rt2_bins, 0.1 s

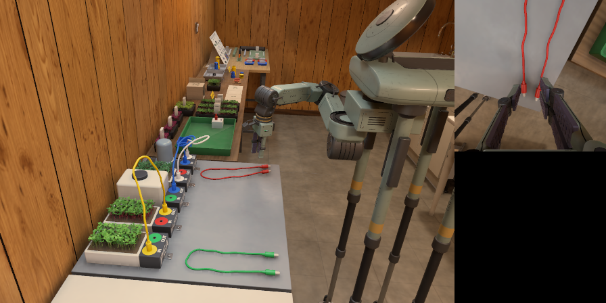R 528 -132 105, 6 -8 -100, 39 -92 10, 34. Base. Camera 560 1157 751, 7 -89 -45, -100 -9 2

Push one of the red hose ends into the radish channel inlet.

0 125 128 127 129 130 131 182 128 128 128
